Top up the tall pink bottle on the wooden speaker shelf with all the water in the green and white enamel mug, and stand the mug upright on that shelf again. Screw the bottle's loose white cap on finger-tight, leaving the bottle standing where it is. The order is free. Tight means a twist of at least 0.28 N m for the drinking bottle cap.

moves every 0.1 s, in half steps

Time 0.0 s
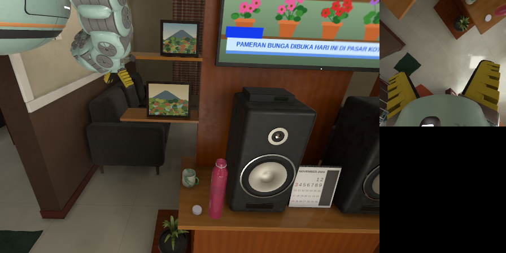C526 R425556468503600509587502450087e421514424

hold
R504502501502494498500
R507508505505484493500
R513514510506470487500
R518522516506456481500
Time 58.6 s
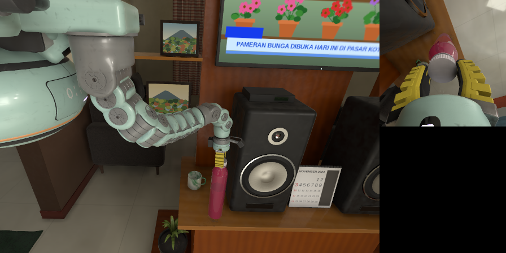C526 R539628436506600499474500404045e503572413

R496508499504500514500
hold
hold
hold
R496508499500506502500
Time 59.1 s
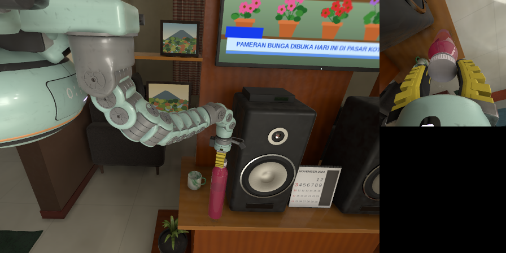C526 R539628436501600500473501404045e506571411

R496508499500518502500
R496508501500534502500
R496508501498550502500
R496508501498554502500
R496510501500546502500
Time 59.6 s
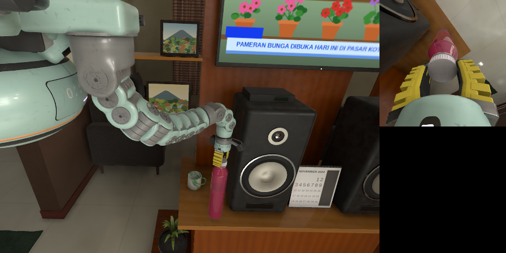C526 R539628436501600500444500417045e506572412

R496508499500536502500
R496508499498532502500
R496508499498530502500
R496508499500530502500
R496508499500532502500
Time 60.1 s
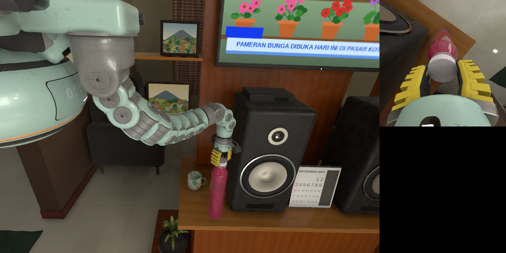C526 R539628436501600500422501437045e505573413

R498510500498552502500
R500508500498576502500
R498508498498576502500
R498510498500554502500
R498508498500538502500
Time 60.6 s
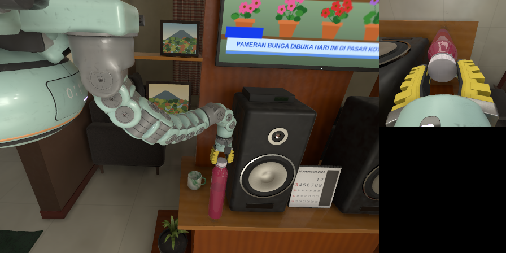C526 R540628437501600499402500482045e506574413

R498508498500532502500
R498508498500532502500
R498508498500532502500
R498508498498532502500
R498508498498546502500
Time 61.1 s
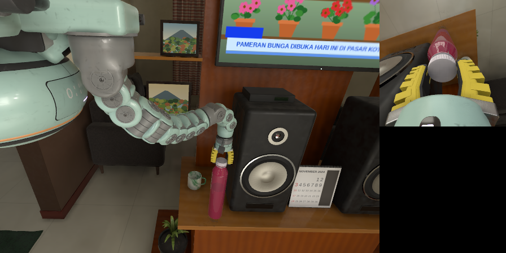C526 R540628437500600499401500514045e506574413

R499508496500570502500
R499510496500586502500
R499510496500592502500
R499508496498588502500
R497508496498568502500
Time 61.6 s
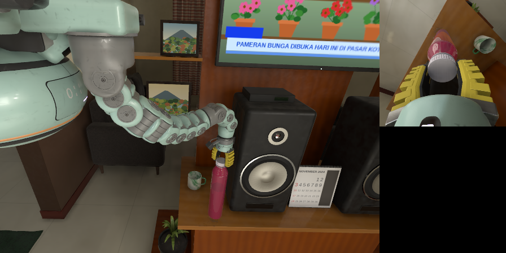C526 R541628436500600499435500576045e507574413

R497508496500546502500
R497510496500534502500
R497510496500532502500
R496508497500532500500
R496508497500532500500
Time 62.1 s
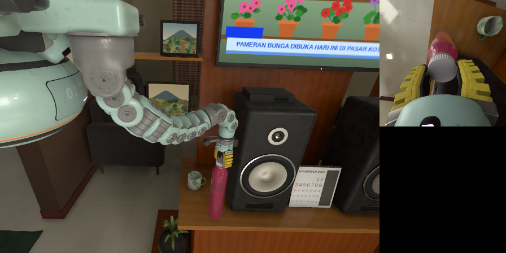C526 R541628436499600500464500593045e507575413

R497510496500536502500
R497510494500558502500
R497510494500580502500
R495510495498590502500
R495508493498592502500
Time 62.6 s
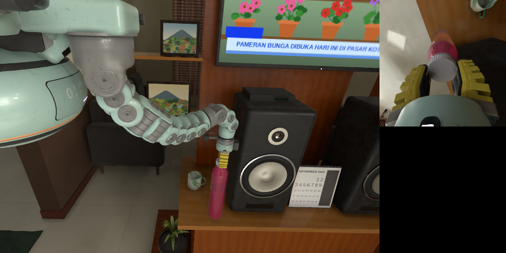C526 R541628435499600500520500598045e507575413

R493508493500594502500
R495510495500594502500
R496510497498592502500
R494508497498590500500
R493508495498580500500
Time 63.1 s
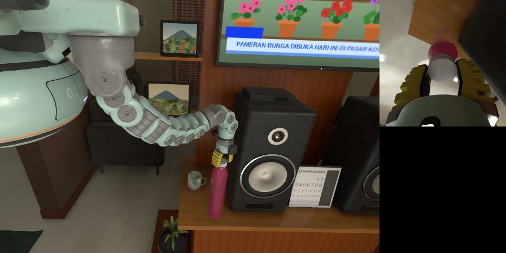C526 R540629435499600501586500552045e506576412

R496508497498552500500
R497508496498526502500
R496508497500516500500
R496508497500514500500
R496508499498512500500
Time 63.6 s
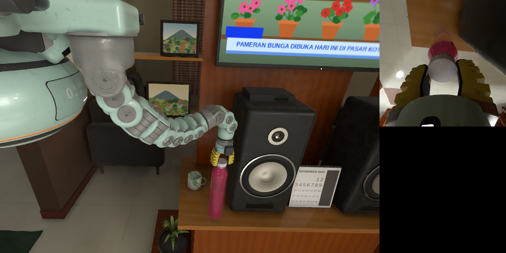C526 R540629434499600501597500525045e505577412

R496510499498512502500
hold
hold
R498504498498500498515
R498502498
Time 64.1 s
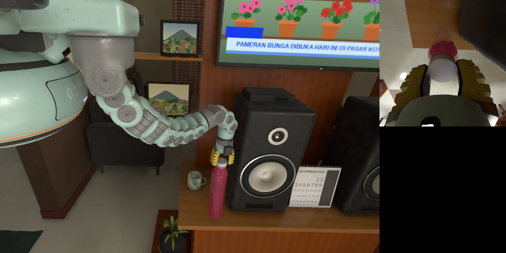C526 R540629435499600501598500520045e505577412

R500500500498500498500
R500496500
R501486504
R501478504
R501478506
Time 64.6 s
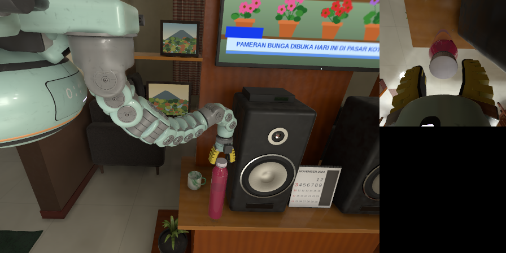C526 R540626435500600500598500520059e505576413

R499484506
R499492504
R500496500
hold
hold
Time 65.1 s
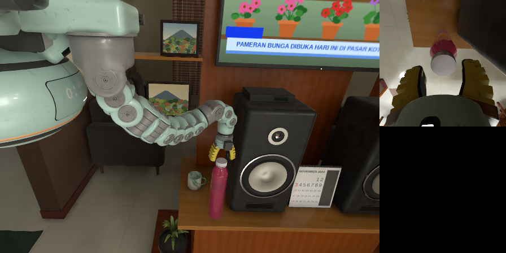C526 R540624435500600500598500520059e505574414

R502500502500500500467
R504500503
hold
R500502500
hold
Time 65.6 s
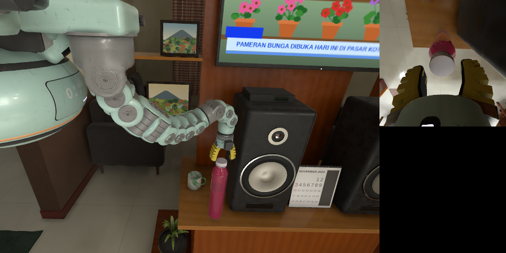C526 R540624436500600500598500520054e506574414

hold
R500502500
R500506500
R500510498
R498510498
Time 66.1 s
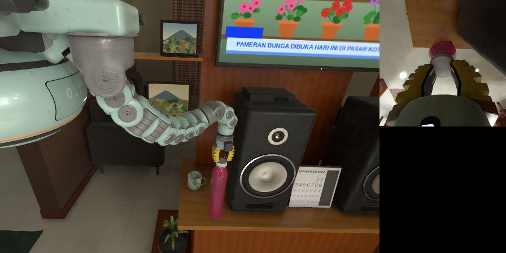C526 R540625436500600500598500520028e506575414

R498510498
R496512499
R496514497498500500497
hold
R496514497
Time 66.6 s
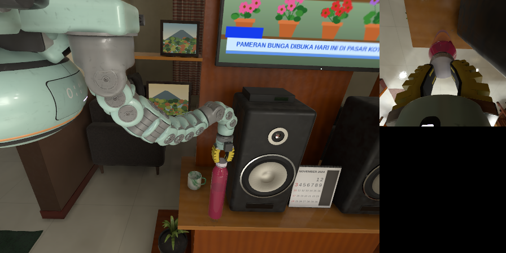C526 R540625436500600500598500520028e505575414

hold
hold
hold
hold
R494518497
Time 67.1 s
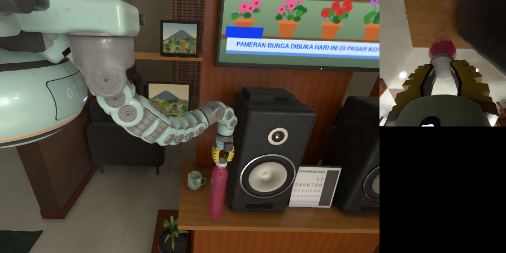C526 R540625436500600500598500520028e505575414

R491522495
R491524493
R489528493
hold
hold
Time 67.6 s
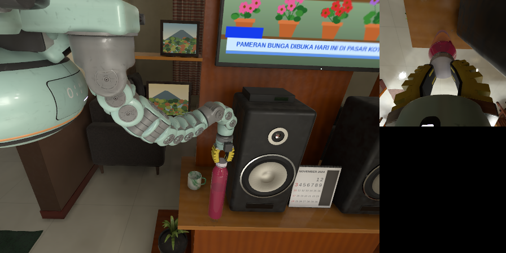C526 R540626436501600500598499520029e505576414

hold
hold
hold
hold
hold
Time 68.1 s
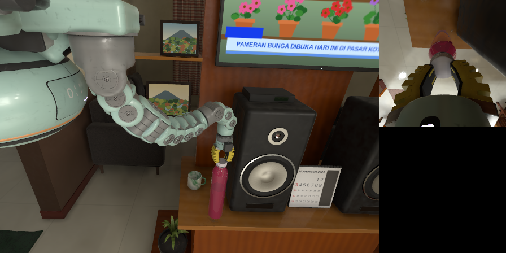C526 R540626436501600500598499520029e505576414

hold
hold
R489528493
hold
hold
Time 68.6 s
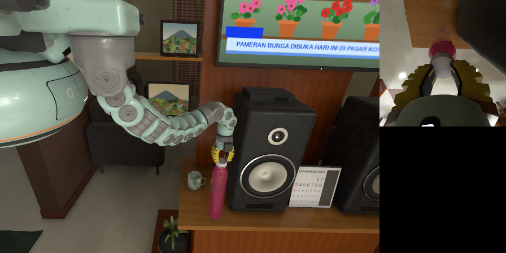C526 R540626436501600500598499520029e505576414

R487530494
hold
hold
hold
hold
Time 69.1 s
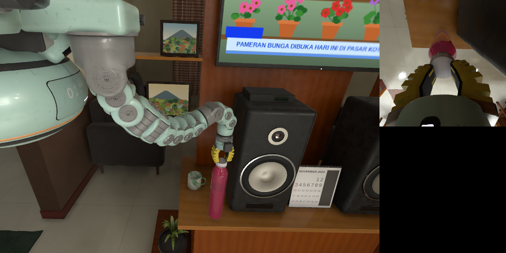C526 R540626436501600500598499520029e504576414

hold
hold
hold
hold
R487532492
